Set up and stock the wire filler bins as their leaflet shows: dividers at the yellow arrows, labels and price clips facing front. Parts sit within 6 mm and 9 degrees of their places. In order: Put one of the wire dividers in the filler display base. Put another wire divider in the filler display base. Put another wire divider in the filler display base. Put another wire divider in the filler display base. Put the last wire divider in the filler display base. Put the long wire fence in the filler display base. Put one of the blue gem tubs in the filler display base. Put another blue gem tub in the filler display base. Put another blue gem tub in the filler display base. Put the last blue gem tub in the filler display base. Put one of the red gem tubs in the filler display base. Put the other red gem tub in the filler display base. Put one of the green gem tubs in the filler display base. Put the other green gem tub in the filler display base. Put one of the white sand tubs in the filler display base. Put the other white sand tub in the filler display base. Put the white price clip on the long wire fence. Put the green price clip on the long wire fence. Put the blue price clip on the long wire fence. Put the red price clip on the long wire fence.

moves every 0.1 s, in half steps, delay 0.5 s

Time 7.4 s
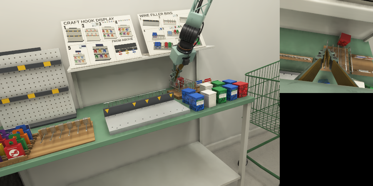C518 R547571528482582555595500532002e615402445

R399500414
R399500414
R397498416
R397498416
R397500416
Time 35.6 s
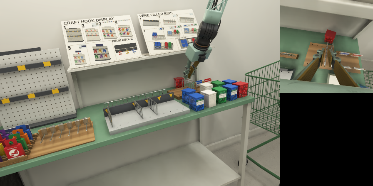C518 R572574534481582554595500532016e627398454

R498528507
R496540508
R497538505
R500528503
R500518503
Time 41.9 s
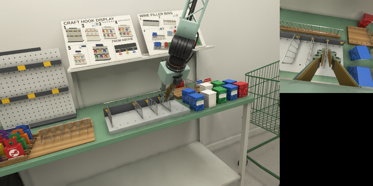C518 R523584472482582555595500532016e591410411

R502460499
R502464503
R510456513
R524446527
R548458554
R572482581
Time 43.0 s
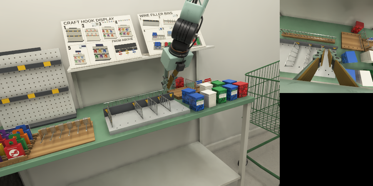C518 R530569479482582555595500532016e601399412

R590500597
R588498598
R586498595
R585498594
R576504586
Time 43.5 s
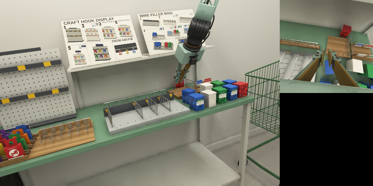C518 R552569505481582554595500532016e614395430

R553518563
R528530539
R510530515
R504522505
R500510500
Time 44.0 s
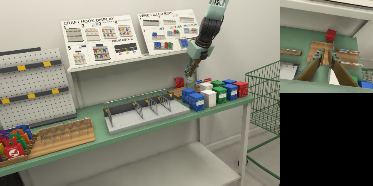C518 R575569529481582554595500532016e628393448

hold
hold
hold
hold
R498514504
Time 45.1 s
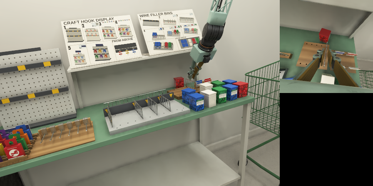C518 R580576537482582555595500532016e630398458

R500502500
hold
R500500500500500500484
hold
hold
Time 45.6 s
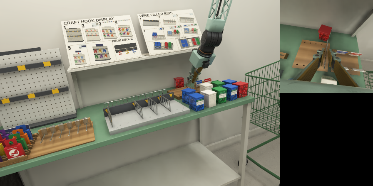C518 R580584539482582555595500532016e626405462

hold
hold
hold
R500486500
R500474500
R500466500
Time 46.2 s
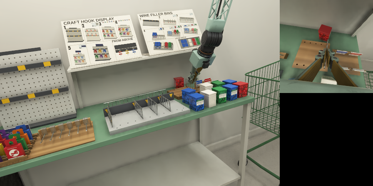C518 R580584538482582555595500532002e626405462

R500466500
R500452500
R499432498
R493414488
R483412472
R464440439
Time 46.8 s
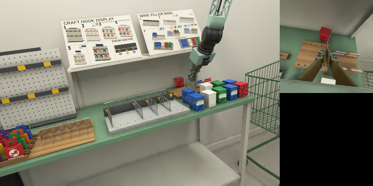C518 R580579538482582555595500532002e628402460

R445476411
R431500394
R431502387
R431500387
R431502391
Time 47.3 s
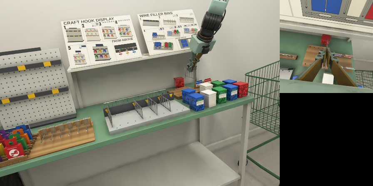C518 R577560535481582554595500532002e636389450

R431502391
R430502389
R431506391
R439518400
R455554434
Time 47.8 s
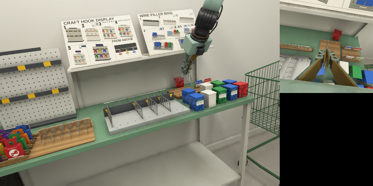C518 R559559504482581556595499531002e623387429

R475584469
R489584493497498502500
R498560501
R501536502
R501528502
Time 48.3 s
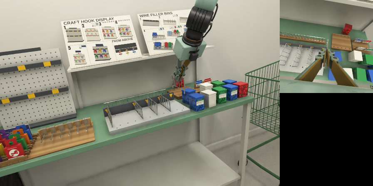C518 R544561480483581556595499531002e614389414

R501522502
R500516500
R500510500
R502504499
hold
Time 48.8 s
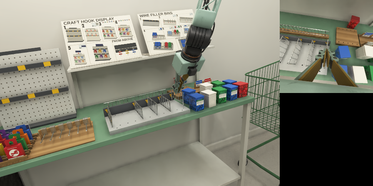C518 R542578478482582554595500531002e602400416

hold
R500508500
R500514500
R500518500
R500514500
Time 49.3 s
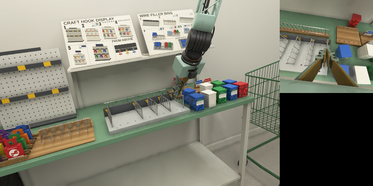C518 R542580478482582554595500532002e600402417

R500508500
hold
hold
R500502500500500500510
hold
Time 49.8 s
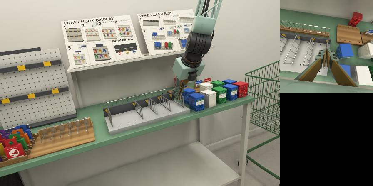C518 R542583478482582554595500531002e599404417

hold
hold
hold
hold
hold
hold
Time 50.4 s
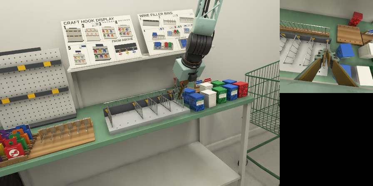C518 R542584478482582555595500532013e598405417

R500482500
R500466500
R502458499
R497464500500500500540
R480458501502500499540
R457448501503500500540
R418464503507500502540
R387490505511502504540
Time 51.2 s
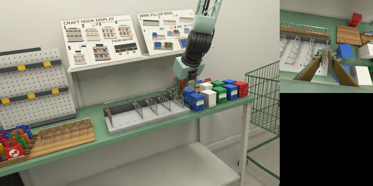C518 R542581478482582555595500532016e600402417

R367506506512500503540
R364504503514500504540
R363500504516498508540
R364508506516498508540
R385526522513498507536
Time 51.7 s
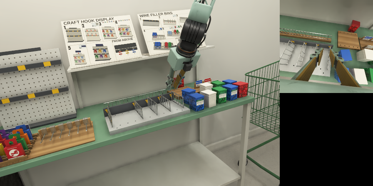C518 R533569478481581556595500532039e603398413

R409546536511498507500
R445556543508496507500
R471550538
R491532527
R495520517
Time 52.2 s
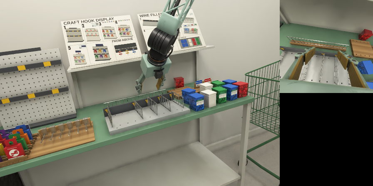C518 R499571479481575564595498530111e586415408

hold
R500502503
hold
hold
hold
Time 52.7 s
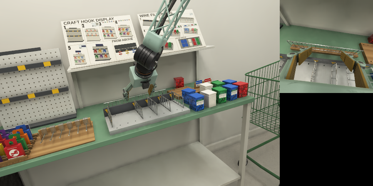C518 R486582488480572567595499530132e577431412

R495510509
R492520519
R488528527
R490528529
R490528529
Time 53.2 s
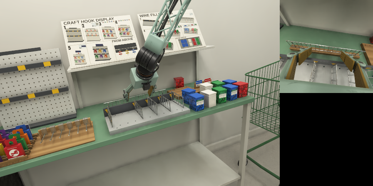C518 R486583489478571567595500531132e577432413

R491528525
R494516518
R497510510
R499506506
hold
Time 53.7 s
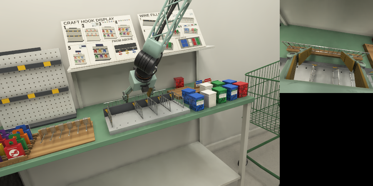C518 R484588493479571567595499531132e575437416

R500500500
R500498500501500502478
hold
R500500500
hold
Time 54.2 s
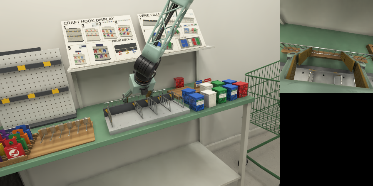C518 R482592498478571567595499531132e573442419

hold
hold
hold
hold
R500488500
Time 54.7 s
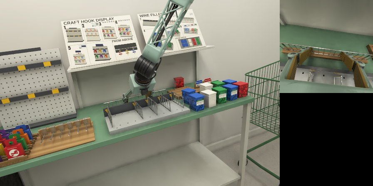C518 R482592498478570567595500531124e573442419

R500476500
R500468500
R502466499
R500452497
R501432494
R505414483499500498500
R511410466
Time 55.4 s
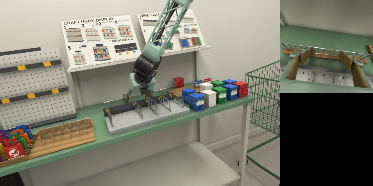C518 R482590498478570567595500532122e574440419

R525434429
R534472399
R539496382
R538500378
R541502378
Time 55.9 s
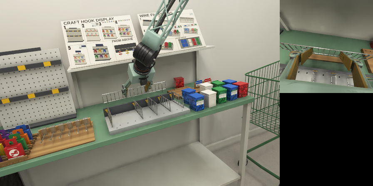C518 R483576496477570567595500532122e579430416

R541504378
R542502380498504497500
R539508388
R529536418
R517566451
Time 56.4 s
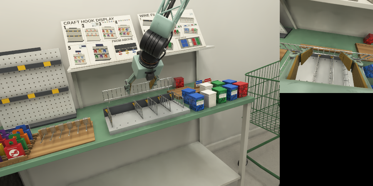C518 R491567472476570567594501533122e584416401

R505576481
R502558496
R500536503
R500522503
R500508500
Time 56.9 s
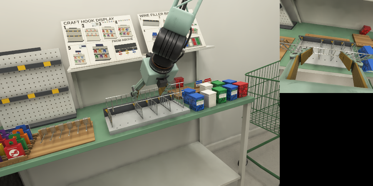C518 R501569443477570567595501532122e585412383

R502502499
hold
hold
hold
R500508500
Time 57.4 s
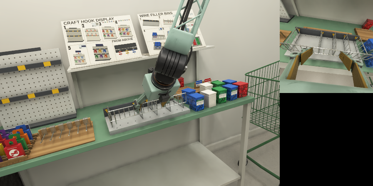C518 R501583442478571567595500531122e579421382

R500518500
R500522500
R500520500
R502516499
R500516500
hold
